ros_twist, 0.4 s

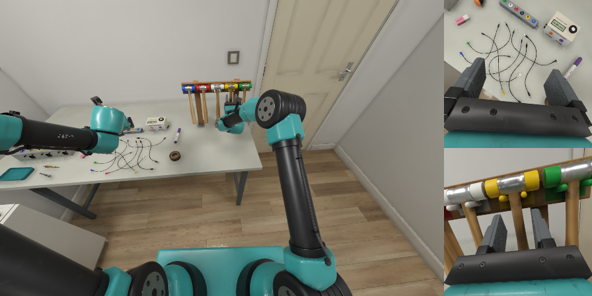R 853 -75 236, 93 7 37, 7 -100 0, 41. L 567 444 260, 61 44 -66, 53 -84 -7, 94. Camera 49 -2 680, 67 -2 -74, -2 -100 0

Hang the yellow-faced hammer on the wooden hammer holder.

right_twist: {linear: {x: -0.196, y: -0.102, z: -0.002}, angular: {x: -0.08, y: 0.33, z: 0.07}}
right_gripper: {position: 0.094}
left_twist: {linear: {x: 0.000, y: 0.000, z: 0.000}, angular: {x: 0.00, y: 0.00, z: 0.00}}
left_gripper: {position: 0.094}
